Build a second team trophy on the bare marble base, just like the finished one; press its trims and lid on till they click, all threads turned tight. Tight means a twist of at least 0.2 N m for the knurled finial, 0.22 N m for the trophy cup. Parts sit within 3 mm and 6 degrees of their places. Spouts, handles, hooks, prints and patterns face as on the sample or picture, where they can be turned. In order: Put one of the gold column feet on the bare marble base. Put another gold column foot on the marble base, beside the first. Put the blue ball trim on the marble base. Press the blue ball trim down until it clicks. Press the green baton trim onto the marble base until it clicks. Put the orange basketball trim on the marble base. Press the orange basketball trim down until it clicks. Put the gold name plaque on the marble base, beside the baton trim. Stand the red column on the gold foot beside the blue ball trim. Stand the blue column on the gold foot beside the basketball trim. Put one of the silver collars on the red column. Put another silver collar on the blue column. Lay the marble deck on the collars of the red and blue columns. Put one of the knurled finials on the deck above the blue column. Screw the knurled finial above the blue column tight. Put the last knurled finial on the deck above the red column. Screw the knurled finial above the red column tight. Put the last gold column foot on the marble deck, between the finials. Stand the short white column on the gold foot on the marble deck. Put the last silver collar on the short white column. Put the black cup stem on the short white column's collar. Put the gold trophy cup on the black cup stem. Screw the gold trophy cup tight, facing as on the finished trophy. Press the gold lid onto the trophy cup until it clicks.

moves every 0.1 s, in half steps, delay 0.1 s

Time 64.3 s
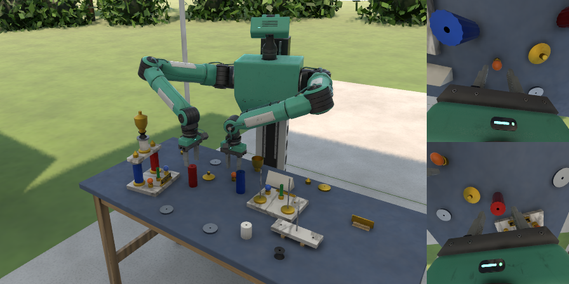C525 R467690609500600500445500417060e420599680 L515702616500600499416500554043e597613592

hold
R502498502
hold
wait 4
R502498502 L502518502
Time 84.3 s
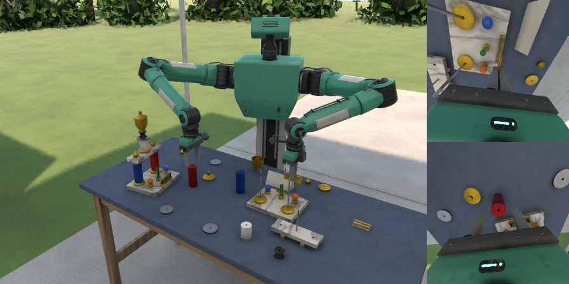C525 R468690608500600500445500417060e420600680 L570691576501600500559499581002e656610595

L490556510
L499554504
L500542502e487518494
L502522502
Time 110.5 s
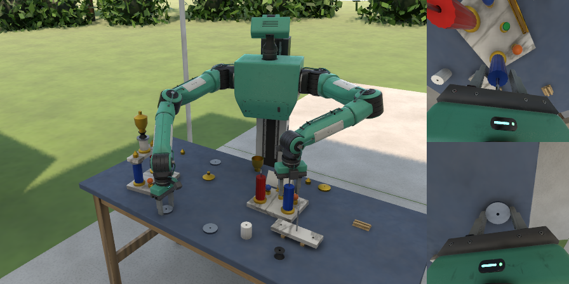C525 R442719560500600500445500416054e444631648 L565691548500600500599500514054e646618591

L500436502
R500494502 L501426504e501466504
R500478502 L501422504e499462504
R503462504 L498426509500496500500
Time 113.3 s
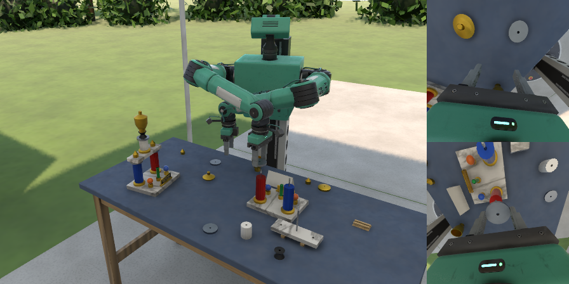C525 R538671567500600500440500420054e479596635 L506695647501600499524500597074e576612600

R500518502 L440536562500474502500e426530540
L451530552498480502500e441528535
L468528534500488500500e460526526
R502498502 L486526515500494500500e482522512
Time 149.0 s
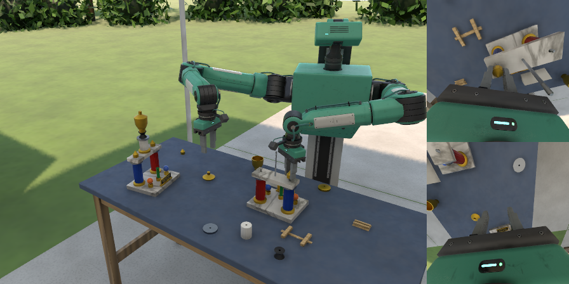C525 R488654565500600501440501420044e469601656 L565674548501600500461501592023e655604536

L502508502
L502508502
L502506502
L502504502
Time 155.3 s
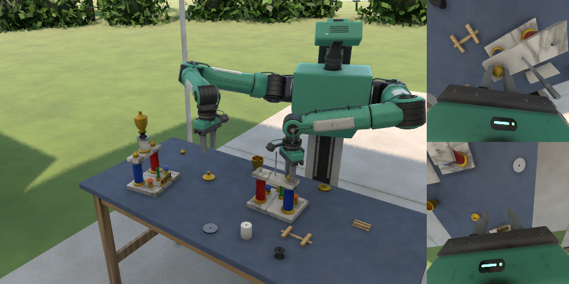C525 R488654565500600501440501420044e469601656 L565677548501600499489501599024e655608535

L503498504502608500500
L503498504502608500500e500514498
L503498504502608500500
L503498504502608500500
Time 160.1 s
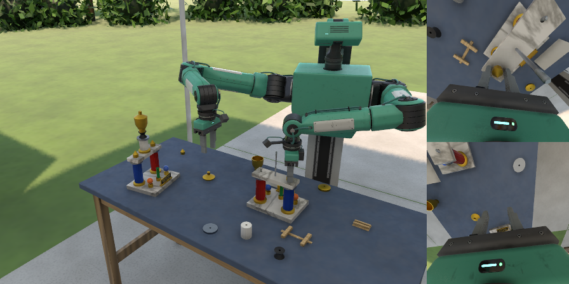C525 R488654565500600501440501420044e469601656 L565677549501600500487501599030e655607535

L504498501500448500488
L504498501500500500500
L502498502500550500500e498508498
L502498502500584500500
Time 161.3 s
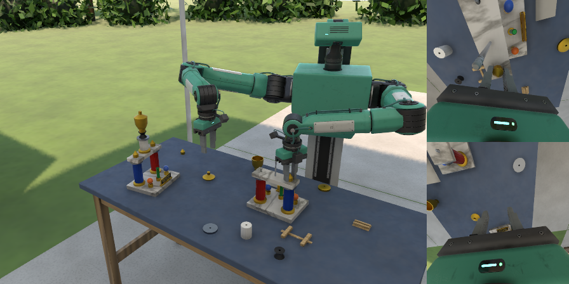C525 R488654565500600501440501420044e469600656 L565677548501600499596500529024e656613534

L503498504500552500510
L503498504502500500507e496500501
L503498504500452500500e496490503
L502498502500418500500
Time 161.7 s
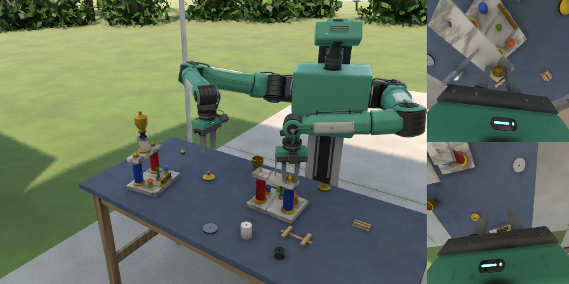C525 R488654565500600501440501420044e469600656 L565677549501600499599499515031e656612534

L502498502500400500500
L502496500500394500500e496488503
L502498502500392500500
L502498502500392500500
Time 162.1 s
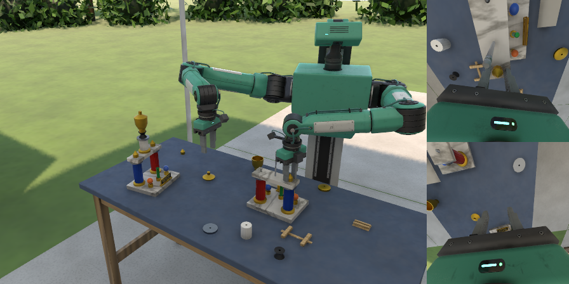C525 R488654565500600501440501420044e469601656 L565677549501600500568500573031e656610534

L502498502500394500500e496490503
L502498500498394500500
L502498502498398500500e494488503
L502498502500418500500
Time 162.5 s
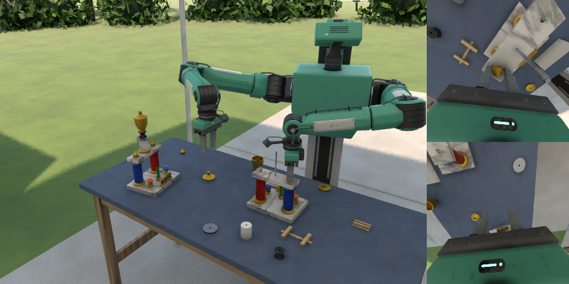C525 R488654565500600501440501420044e469601656 L565677549501600499496501600031e655607535

L504498501500448500488
L504500501500500500500e500502500
L502498500500550500500e498506500
L502498502500584500500
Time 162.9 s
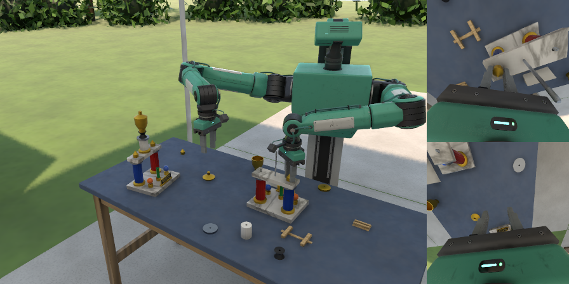C525 R488654565500600501440501420044e469601656 L565677548501600499482501598024e655607535

L502498502502600500500e500514498
L502498502502606500494
L503498504500606500500
L503498504500608500500e500514498
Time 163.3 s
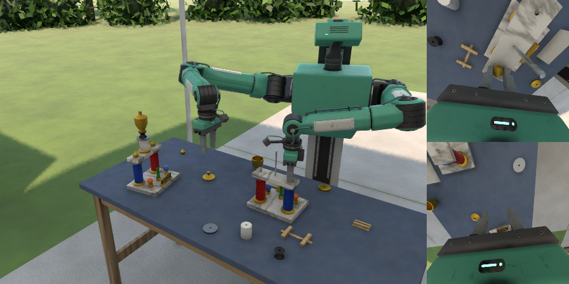C525 R488654565500600501440501420044e469601656 L565677548501600499546500589023e656610534

L503498504502608500500
L503498504502608500500
L503498504502602500500e500514498
L503498504502582500500
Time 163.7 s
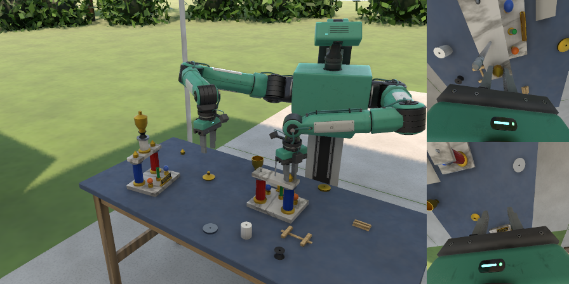C525 R488654565500600501440501420044e469600656 L565677548501600499596500529023e656613534

L503498504502552500510
L503498504500500500507
L503498504500452500500e496492503
L502498502500418500500
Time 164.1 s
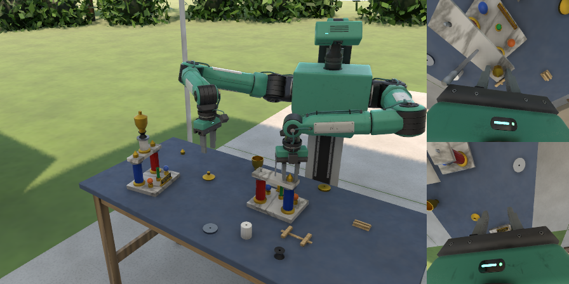C525 R488654565500600501440501420044e469601656 L565677549501600499599500515030e656612534

L502496502500400500500
L502498502500394500500e496490503
L502498502500392500500
L502498502500392500500
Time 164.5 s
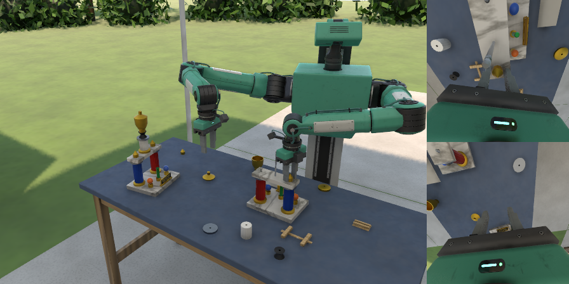C525 R488654565500600501440501420044e469601656 L565677549501600499568500573030e656610534

L502498500500394500500e496490503
L502498500500394500500
L502498502500398500500
L502498502500418500500e496490503
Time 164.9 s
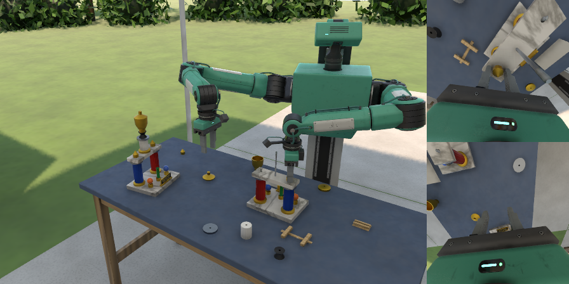C525 R488654565500600501440501420044e469601656 L565677549501600500496500600030e655608535

L502498502498442500500
L504498501498470500500
hold
hold
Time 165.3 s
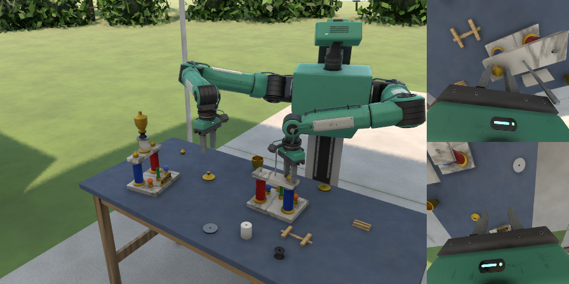C525 R488654565500600501440501420044e469601656 L565677549501600499461501592030e655606535

hold
L500498502500530500488
L500498502500562500500
L502498502502586500500e500514498
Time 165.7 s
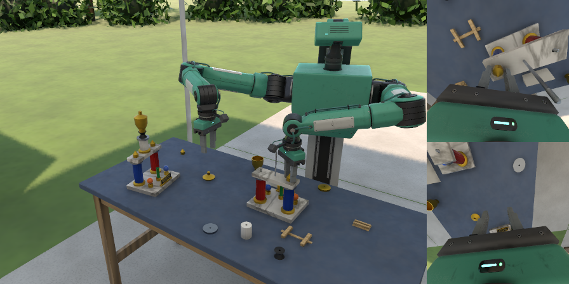C525 R488654565500600501440501420044e469601656 L565677548501600499475501597024e655608535

L502498502502600500500
L502498502502606500493e500514498
L503498504502606500504
L503498504502606500500
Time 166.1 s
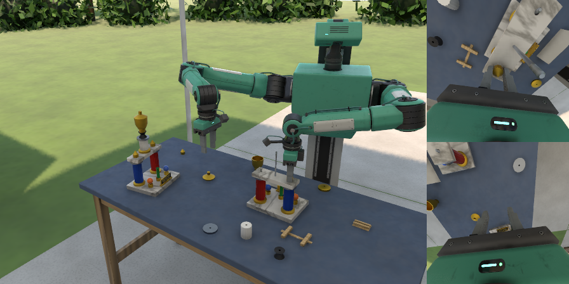C525 R488654565500600501440501420044e469601656 L565677548501600499547500589024e656610534

L503498504502606500500e498516498
L503498504502606500500
L503498504502602500500e496508501
L503498504502584500500
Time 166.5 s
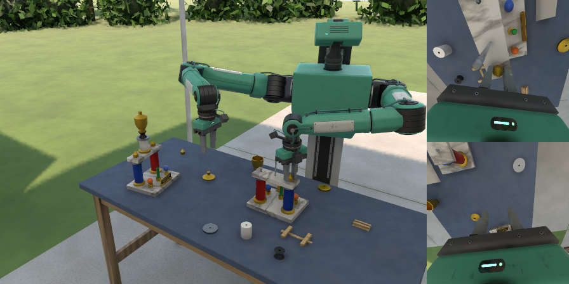C525 R488654565500600501440501420044e469601656 L565677548501600499595499530024e656612534

L503498504502554498510
L503498504500500498507
L503498504500450500500
L502498502500418500500e498496500
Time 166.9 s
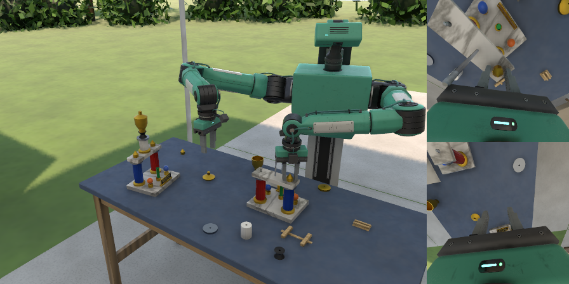C525 R488654565500600501440501420044e469601656 L565677549501600499599499516031e656613534

L504498501500402500500
L502498502500394500500e496488503
L502500502500392500500
L502496502498392500500
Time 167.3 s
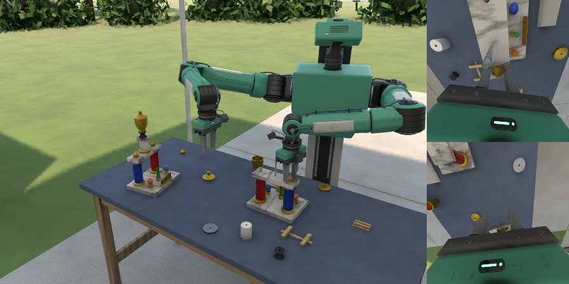C525 R488654565500600501440501420044e469601656 L565677549501600500568499573031e655611534

L502496502498394500500e498488502
L502498500498392502500
L502498500500398502500e496488503
L502500502500418500500
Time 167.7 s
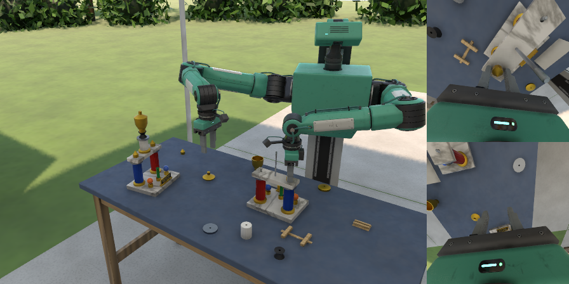C525 R488654565500600501440501420044e469601656 L565677548501600499486501599031e656608535

L502498502500448500488
L502498502500500500500
L502496502500550500500
L502496502500582500500e500512498
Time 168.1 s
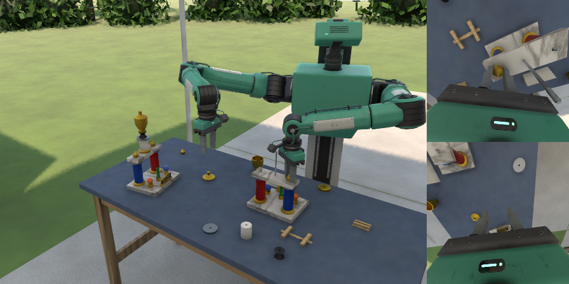C525 R488654565500600501440501420044e469601656 L565677548501600499475501597024e655608535

L502496502500600500494
L503496504502606500500e500514498
L503496504502606500500
L503496504502606500500e498514498
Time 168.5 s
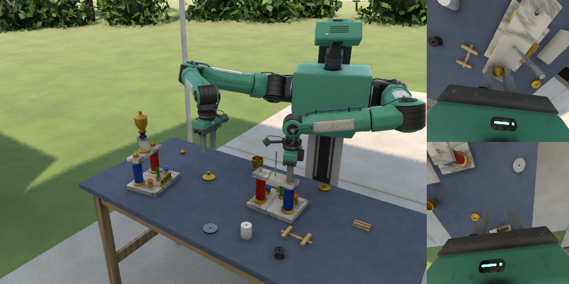C525 R488654565500600501440501420044e469601656 L565677548501600499546500589023e656611534

L503496504502608500500
L503496504502606500500e496508501
L503496504502602500500
L503496504500582500500
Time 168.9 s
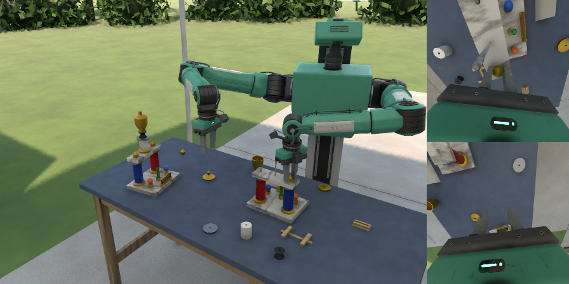C525 R488654565500600501440501420044e469601656 L565677548501600499596499529023e656613534

L503496504500552500510
L503496504500500500507
L503496504500452500500e494492503
L502498502500418500500
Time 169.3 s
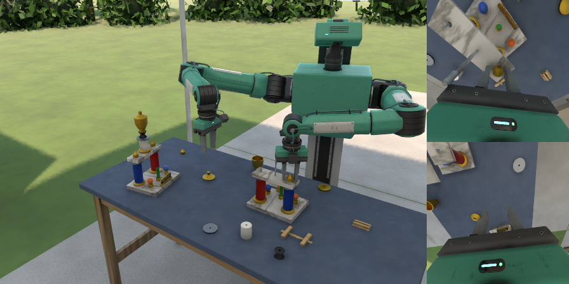C525 R488654565500600501440501420044e469601656 L565677549501600499599499515030e656613534

L502498500500400500500
L504500499500392500500e496494501
L504500501500392500500
L502498502500394500500e496488503
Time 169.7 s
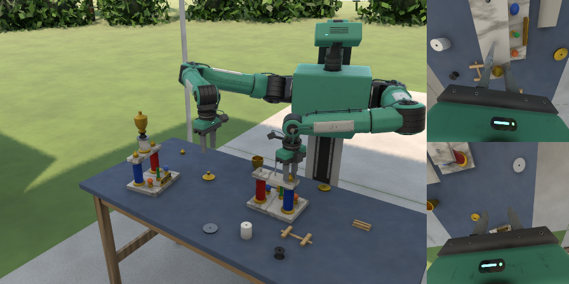C525 R488653565500600501440501420044e469600656 L565677548501600499568500574030e656611534

L502500502500394500500
L502496500498394500500e496488503
L502498502498398500500
L502498502500418502500e496490503
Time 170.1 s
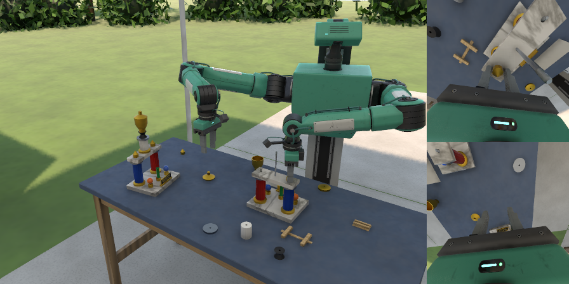C525 R488654565500600501440501420044e469600656 L565677548501600499496501600030e655608535

L502498502500448502488
L502496502500500500500
L502498502500550500500
L502498502500584500500e498514498
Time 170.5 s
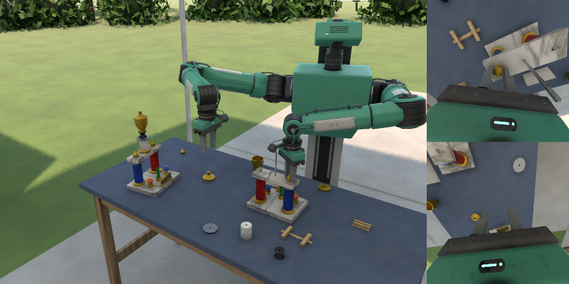C525 R488654565500600501440501420044e469601656 L565677548501600500475501597024e656608535

L502498502500600500494
L502498502500606500500e496514499
L503498504500606500500
L503498504502606500500
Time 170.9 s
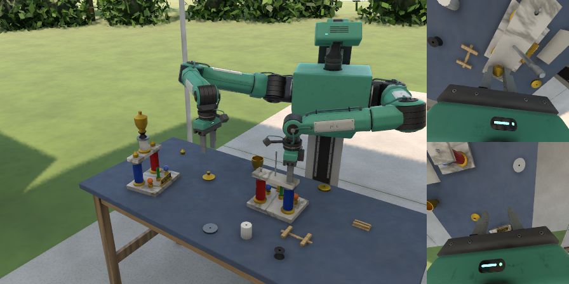C525 R488654565500600501440501420044e469601656 L565677548501600499555500584024e656610534

L503498504502606498500e496510501
L503498504500606500500
L503498504500604500500
L503498504502582500500
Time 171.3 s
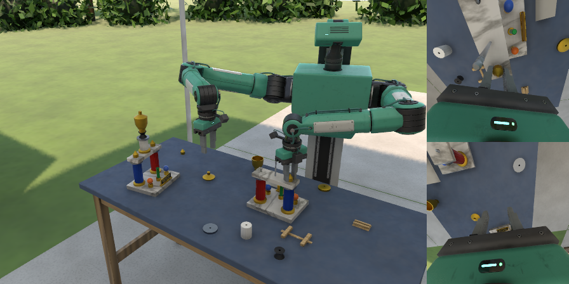C525 R488654565500600501440501420044e469601656 L565677548501600499596499529024e656613534

L503498504502552500510e496502501
L503498504500500500507
L503496504500450500500
L502498502500418500500
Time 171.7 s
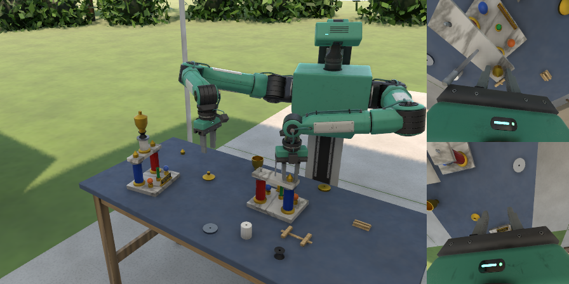C525 R488654565500600501440501420044e469601656 L565677549501600499599499516031e656613534

L502498500500402500500e496492503
L502498500500394500500
L502498502500394500500
L502498502500392500500e496488503
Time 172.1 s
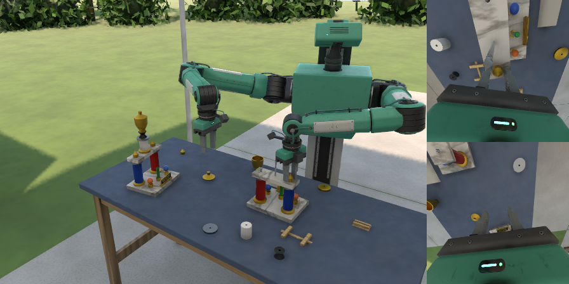C525 R488654565500600501440501420044e469601656 L565677549501600500568500573031e656611534

L502498502498394500500
L502498502498392500500
L502500502500398500500e498490502
L504498501500418502500
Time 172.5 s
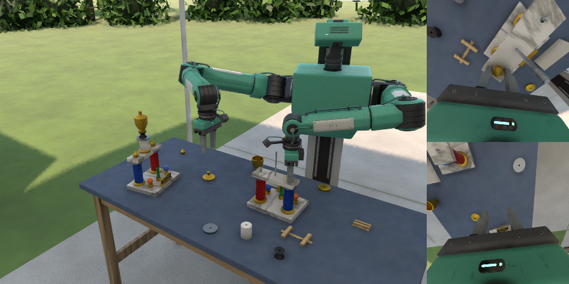C525 R488654565500600501440501420044e469601656 L565677549501600499496501600031e655608535

L502496502500442502500
L502498502500470500500
L502498500
hold
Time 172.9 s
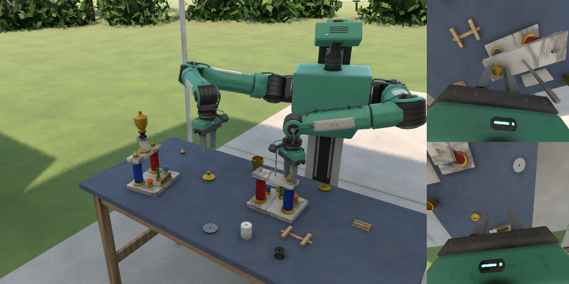C525 R488654565500600501440501420044e469601656 L565677549501600500460501592031e655607535

hold
L502498502500530500488
L502498502500562500500
L502498502500586500500e500512498
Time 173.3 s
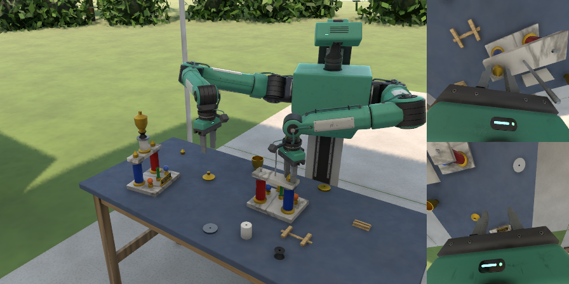C525 R488654565500600501440501420044e469601656 L565677548501600499475501597024e656608535

L502498502500600502500
L502498502500606502500e500512498
L503498504500606500494
L503498504500606500500
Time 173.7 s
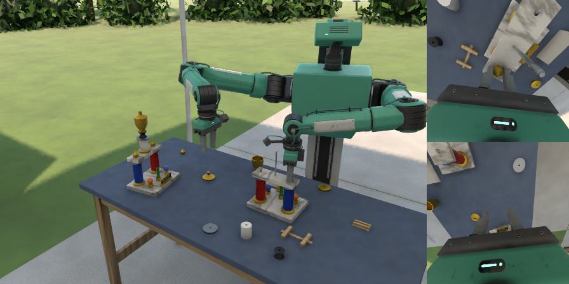C525 R488654565500600501440501420044e469601656 L565677548500600500546500589024e656610534

L503498504500606500500e498516498
L503498504500606500500
L503498504500604500500e496508501
L503498504502584500500
